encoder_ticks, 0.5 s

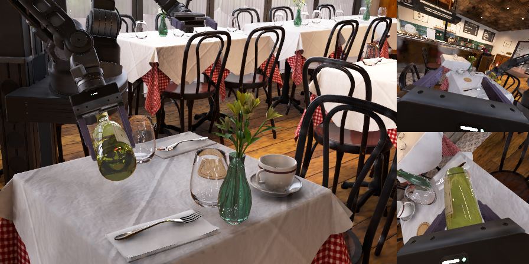R joints -15 -32 -67 141 74 -27 99, 283 -569 859, 40 -44 -80, -90 -34 -26, 77. L joints -66 -20 -86 137 59 58 45, 417 109 1060, 37 -92 -7, -93 -37 -1, 110. Torso joints 494. Camera 550 -1591 1261, -7 94 -32, 100 8 3
1873,1684,1282,3656,2889,1744,3173,77,1302,1816,1068,3610,2725,2709,2556,110,494

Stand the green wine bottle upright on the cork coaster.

1869,1635,1362,3624,3144,1693,3184,64,1302,1815,1067,3611,2724,2710,2555,110,494
